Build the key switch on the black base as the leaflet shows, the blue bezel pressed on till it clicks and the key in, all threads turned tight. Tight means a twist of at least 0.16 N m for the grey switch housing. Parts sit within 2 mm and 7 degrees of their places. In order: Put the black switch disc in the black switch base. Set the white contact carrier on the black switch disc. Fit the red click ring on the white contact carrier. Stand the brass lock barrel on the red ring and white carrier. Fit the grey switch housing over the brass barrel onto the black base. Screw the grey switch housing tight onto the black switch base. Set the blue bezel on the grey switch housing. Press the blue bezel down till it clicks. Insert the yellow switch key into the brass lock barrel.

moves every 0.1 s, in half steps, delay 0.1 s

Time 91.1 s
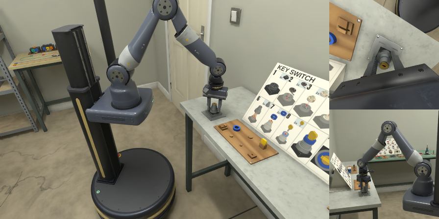C533 R555648467501600500410501543040e499525474

hold
hold
hold
hold
R497482501
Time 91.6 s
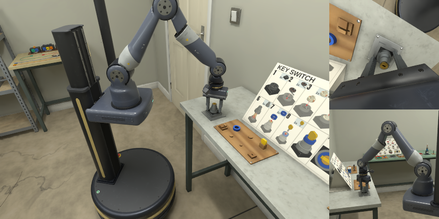C533 R555648467501600500410501544050e499525474

R497462501
R498448499
R502444497500496500494
R507446485497480498500
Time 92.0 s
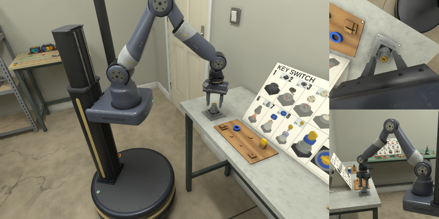C533 R555638467501600500410501543048e494521474

R515452472492462497500
R521468459489448495500
R524482454490444494500
R525490452489442495500
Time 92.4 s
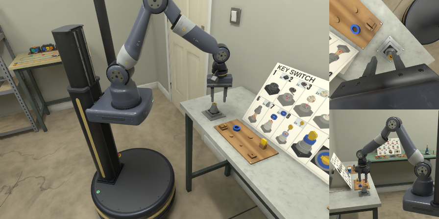C533 R559630459506600494401507508044e491519473

R526494455489442495500
R523498455487440494500
R523498455488440493500
R524500458490442494500
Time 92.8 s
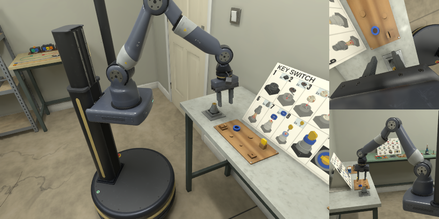C533 R565630449514598489407509463044e492520470

R524502458489442495500
R522508457487442494500
R522512457488442493500
R521520459488440493500
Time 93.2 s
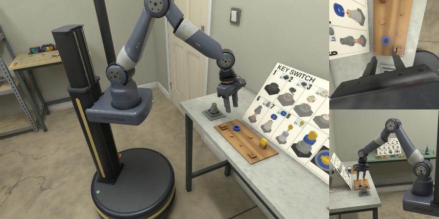C533 R570631439523597488432507427044e493522465

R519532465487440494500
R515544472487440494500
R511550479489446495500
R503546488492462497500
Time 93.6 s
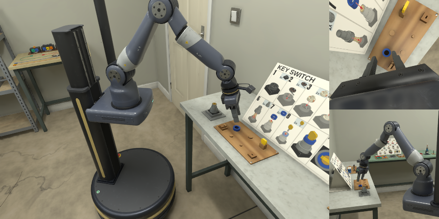C533 R574640433531595491470501405044e498528459

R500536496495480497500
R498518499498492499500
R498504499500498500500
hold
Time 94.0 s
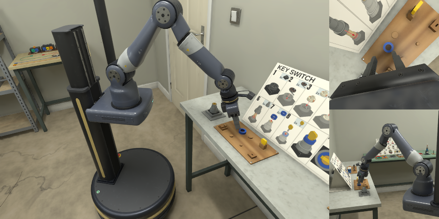C533 R575646432533594493479500402044e500530458

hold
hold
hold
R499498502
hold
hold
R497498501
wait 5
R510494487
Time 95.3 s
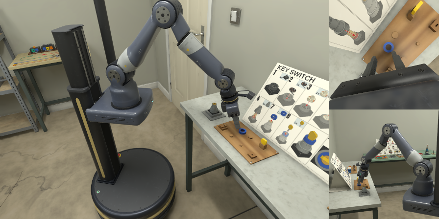C533 R575645432533594493479500402044e500530458

R520492475
R521498473501500498500
R517504476
R508506486
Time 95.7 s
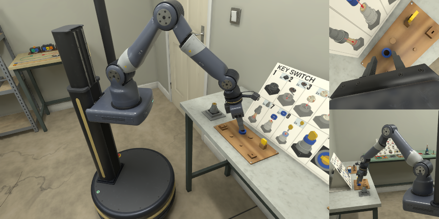C533 R579645428534594493479500402044e502533455

hold
hold
hold
hold
hold
